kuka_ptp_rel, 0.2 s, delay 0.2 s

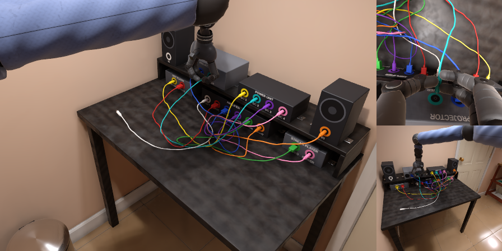R joints 102 72 -116 69 -73 9 45, 720 -848 150, 8 1 -100, 73 68 6, 1, tips 0 -13 158, 15 10 159, -15 11 160. Torso joints 747. Base. Camera -411 -650 775, 80 -10 -60, -12 -99 1

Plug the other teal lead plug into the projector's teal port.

PTP_REL {A1 -0.40, A2 -0.37, A3 -0.02, A4 -0.84, A5 0.28, A6 0.33, A7 -0.38}
GRIP(0.0)
